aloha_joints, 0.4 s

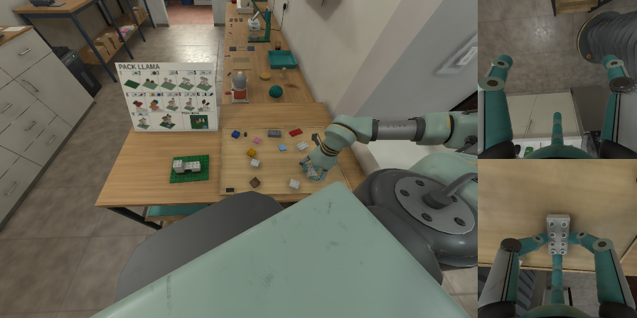R joints 83 96 -115 132 -135 78 -22, 236 -443 869, 0 0 -100, -76 -65 0, 31, tips 0 -23 146, 21 13 146, -20 11 146. L joints 16 110 1 121 -103 116 -99, 291 448 1167, 0 0 -100, 0 -100 0, 142, tips 0 82 147, 71 -41 147, -71 -41 147. Torso joints 416. Base. Head -27 56. Camera 86 -32 1439, 50 -25 -83, -45 -89 0
[0.279, 1.914, 0.019, 2.111, -1.805, 2.032, -1.736, 1.00, 0.000, 0.082, 0.147, 0.071, -0.041, 0.147, -0.071, -0.041, 0.147, 1.448, 1.678, -2.013, 2.303, -2.349, 1.362, -0.390, 0.22, 0.000, -0.023, 0.146, 0.021, 0.013, 0.146, -0.020, 0.011, 0.146, 0.416, 0.000, 0.000, 0.000, -0.468, 0.978]

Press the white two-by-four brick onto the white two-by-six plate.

[0.276, 1.914, 0.020, 2.110, -1.805, 2.031, -1.736, 1.00, 0.000, 0.082, 0.147, 0.071, -0.041, 0.147, -0.071, -0.041, 0.147, 1.482, 1.623, -1.930, 2.344, -2.324, 1.489, -0.449, 0.11, 0.000, -0.010, 0.140, 0.005, 0.002, 0.138, -0.005, 0.002, 0.138, 0.416, 0.000, 0.000, 0.000, -0.467, 0.978]
